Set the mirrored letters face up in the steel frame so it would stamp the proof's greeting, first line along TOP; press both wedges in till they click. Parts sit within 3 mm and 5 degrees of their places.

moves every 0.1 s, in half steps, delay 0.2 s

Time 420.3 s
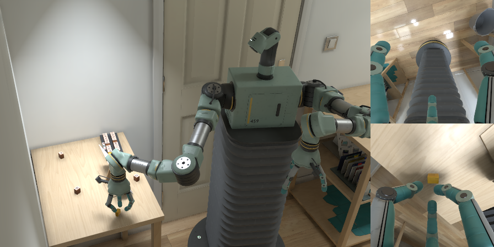C534 R443828576500600498576501565027t500474647i510506647m477513647e508759557 L607752536500600500420500440142t500582647i571459647m429459647e668709568

hold
hold
Ri509505499
hold
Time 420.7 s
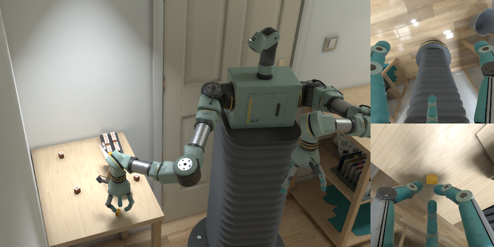C534 R443828576500600500577500564027t500474647i510506647m477513647e510760557 L607752537500600500420500440142t500582647i571459647m429459647e668709568

Ri510506500
R501496503i508504501
Ri505503501
hold
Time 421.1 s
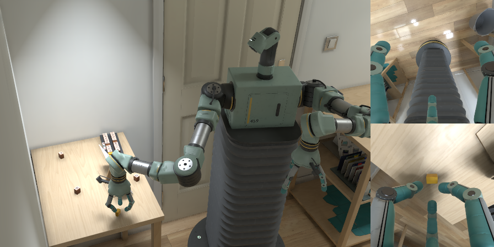C534 R443828576500600500577500564034t500474647i519511646m477513647e510760557 L607752536500600500420500440142t500582647i571459647m429459647e668709568

Ri501501500
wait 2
R501512503500496500500
R499528502498492499500
R501536503
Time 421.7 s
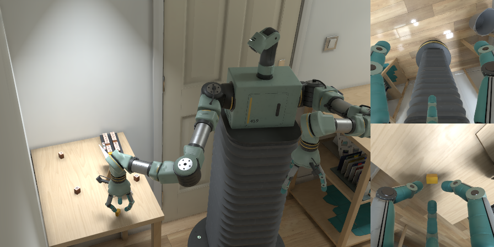C534 R443828576500600500577500564037t500473647i523513647m477513647e510760557 L607752536500600500420500440142t500582647i571459647m429459647e668709568

R501532503
R501518503500498500500
hold
R502498501
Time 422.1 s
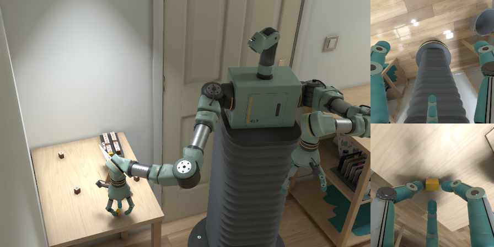C534 R443834576500600500575500567037t500473647i523513647m477513647e509764559 L607752536500600500420500440142t500582647i571459647m429459647e668709568

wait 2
Rt500507500i494496500
hold
Rt500506500
hold
